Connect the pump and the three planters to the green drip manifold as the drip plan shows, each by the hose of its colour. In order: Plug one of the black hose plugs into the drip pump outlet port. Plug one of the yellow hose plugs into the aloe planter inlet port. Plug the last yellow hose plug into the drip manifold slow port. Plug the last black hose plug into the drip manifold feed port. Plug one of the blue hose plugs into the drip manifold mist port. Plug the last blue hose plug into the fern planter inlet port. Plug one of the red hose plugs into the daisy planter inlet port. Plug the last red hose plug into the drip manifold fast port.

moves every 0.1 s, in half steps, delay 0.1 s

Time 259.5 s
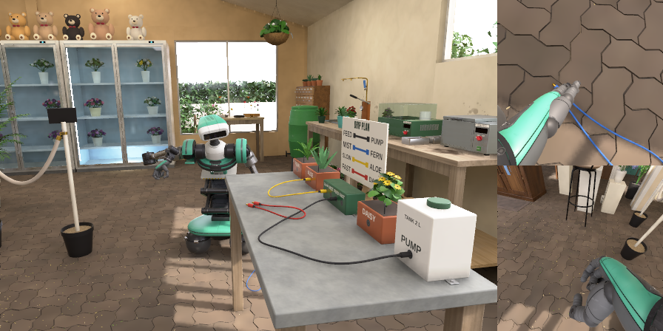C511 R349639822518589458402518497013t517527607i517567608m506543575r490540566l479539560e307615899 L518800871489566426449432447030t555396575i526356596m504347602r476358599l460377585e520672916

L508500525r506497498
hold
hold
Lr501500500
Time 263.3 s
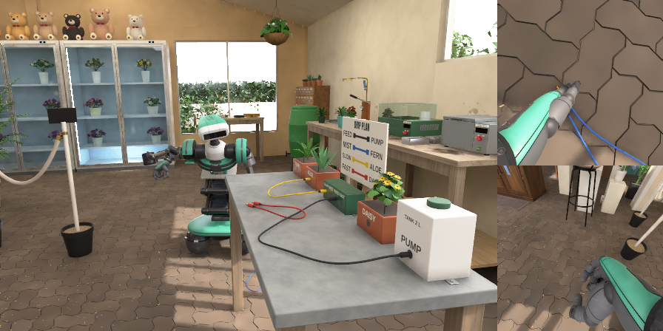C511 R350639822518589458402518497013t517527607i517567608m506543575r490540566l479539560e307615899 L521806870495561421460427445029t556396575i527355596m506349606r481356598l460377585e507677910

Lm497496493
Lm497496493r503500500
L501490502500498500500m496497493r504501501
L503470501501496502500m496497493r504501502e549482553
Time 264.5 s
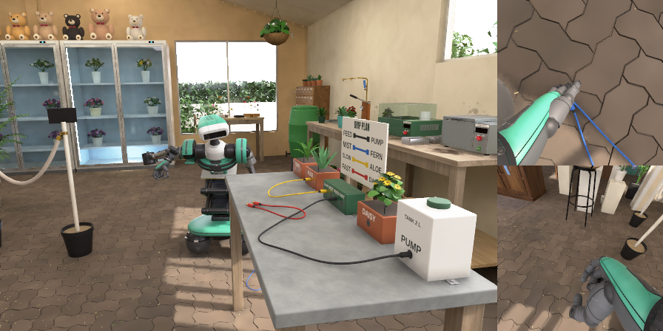C511 R350639822517589458402518497013t517527607i517567608m506543575r490540566l479539560e308615899 L519805873507562422472426439032t556396575i527355595m505344597r482356598l460377585e509676917

Lm495501502
L501504502m495502503
Lm495502503r505499499
Lm495502503r505499498
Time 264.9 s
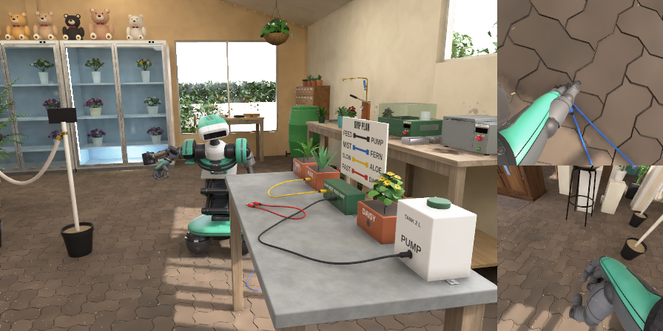C511 R350639822518589458402518497013t517527607i517567608m506543575r490540566l479539560e308615899 L519806873507562422472426439032t556396575i527355595m505345599r482356599l460377585e506677915

Lm495502503
Li501500499m499501501r500499499
Lt504503502i503499499
Lt507507505i505499498m500499500r499498498l498500499
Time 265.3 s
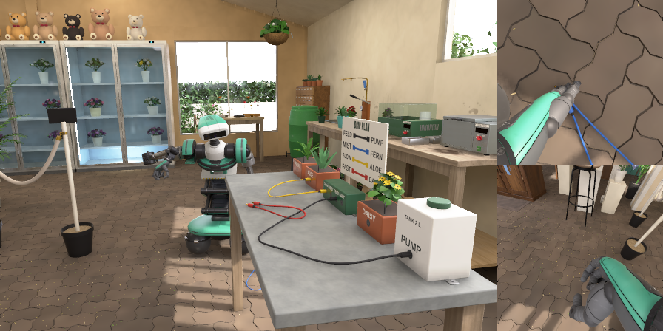C511 R350639822518589458402518497013t517527607i517567608m506543575r490540566l479539560e308615899 L519806873507562422472426439033t558398576i529356597m506345599r481356598l460377585e506677914

Lt511513509i506498496r497497496l495499498
Lt509512509i505498497m500499499r496497496l492499497
Lt504507507r497498497l493499498
Lt503504503
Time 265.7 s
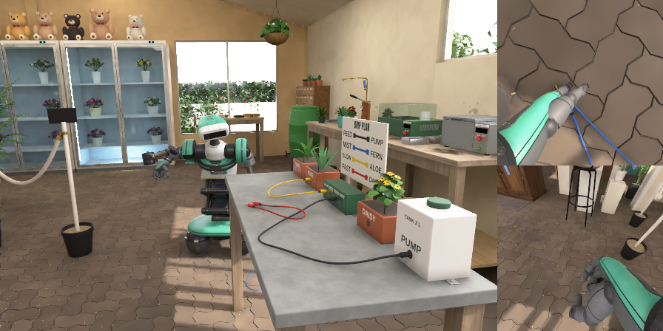C511 R350639822518589458402518497013t517527607i517567608m506543575r490540566l479539560e308615899 L519806873507562422472426439046t567411587i534354594m506345601r478353594l452376583e506677914

L500498500t503501499
Lt502502500
Lt500501500
hold
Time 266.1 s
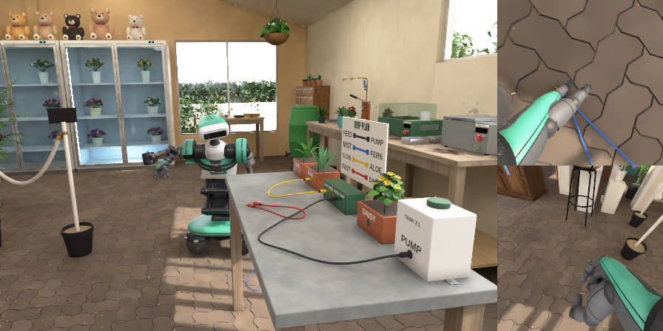C511 R350639822518589458402518497013t517527607i517567608m506543575r490540566l479539560e308615899 L519806873507562422472426439048t569412586i534354593m506345601r477352594l451376582e507677915

L502490499
L502472499
L505464502
L515474504500500500500
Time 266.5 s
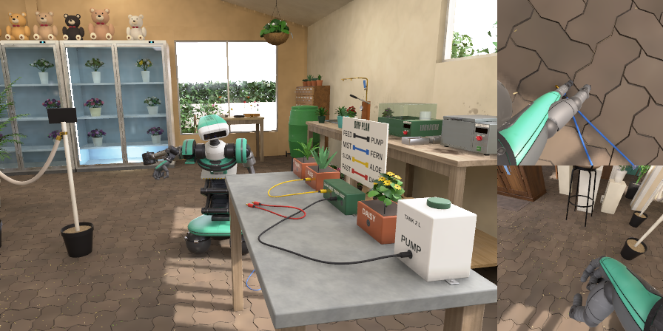C511 R350639822518589458402518497013t517527607i517567608m506543575r490540566l479539560e308615899 L519801873507562422472426439048t569412586i534354593m506345601r477352594l451376582e513674920

L519488503
hold
hold
L500498500
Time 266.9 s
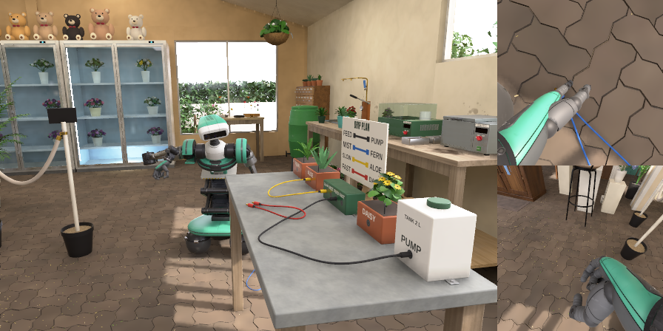C511 R350639822518589458402518497013t517527607i517567608m506543575r490540566l479539560e307615899 L522800874507562422472426439048t569412586i534354593m506345601r477352594l451376582e516673921

hold
hold
B499497500
B495490500
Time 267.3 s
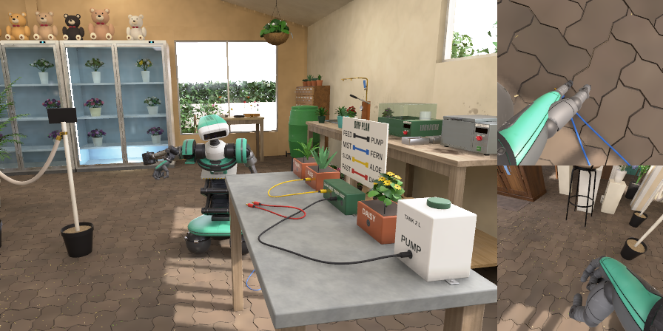C511 R349639822517589458402518497013t517527607i517567608m506543575r490540566l479539560e307615899 L521800874507562422472426439048t569412586i534354593m506345601r477352594l451376582e516673921

B492484500
B492485500
hold
hold
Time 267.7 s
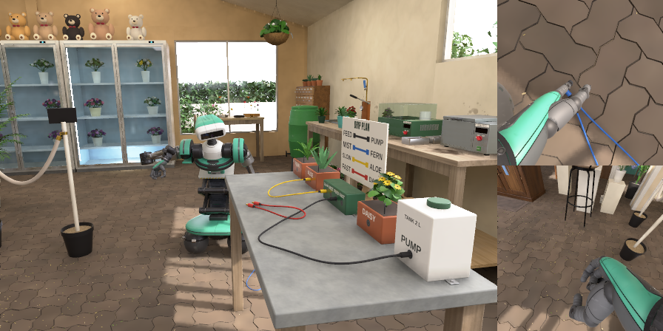C511 R344639825518589458402518497013t517527607i517567608m506543575r490540566l479539560e302615902 L516799877507562422472426439048t569412586i534354593m506345601r477352594l451376582e511673924

hold
hold
hold
hold
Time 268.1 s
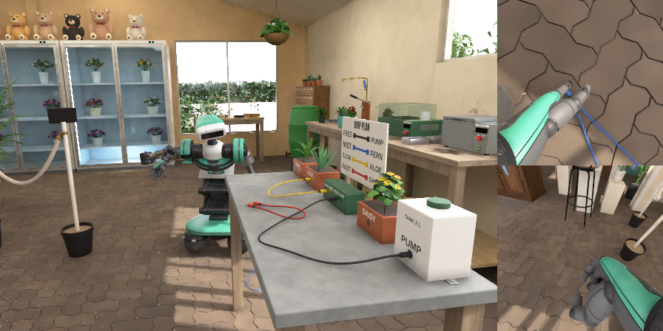C511 R344639825518589458402518497013t517527607i517567608m506543575r490540566l479539560e302615902 L517800877507562422472426439048t569412586i534354593m506345601r477352594l451376582e511673924

hold
L512500488492502497500
L522504480485504496500
L518518486488502497500
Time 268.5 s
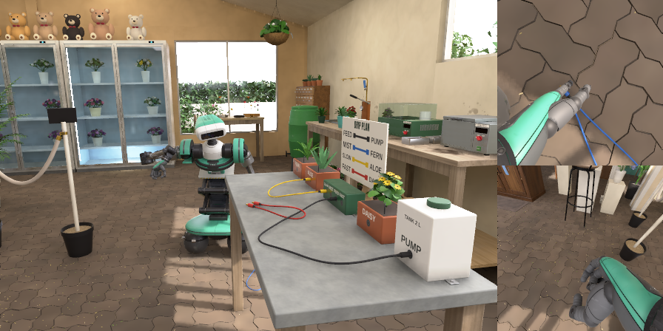C511 R344639825518589458402518497013t517527607i517567608m506543575r490540566l479539560e302615902 L519800874507557418470423444048t569412586i534354593m506345601r477352594l451376582e509674923

L505528496
L498524501500500500500
L501516502
hold
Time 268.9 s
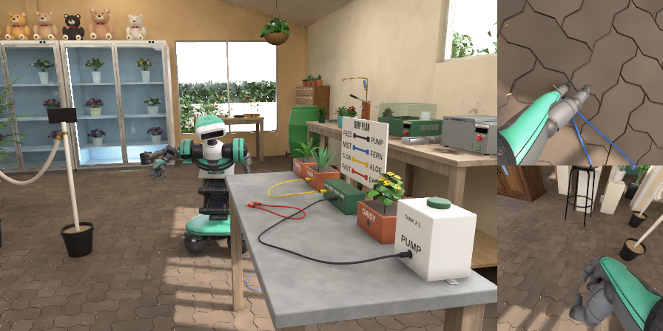C511 R344639825518589458402518497013t517527607i517567608m506543575r490540566l479539560e302615902 L520805874507556417469422445048t569412586i534354593m506345601r477352594l451376582e501677916

hold
hold
hold
hold
Lt500499500i499500500
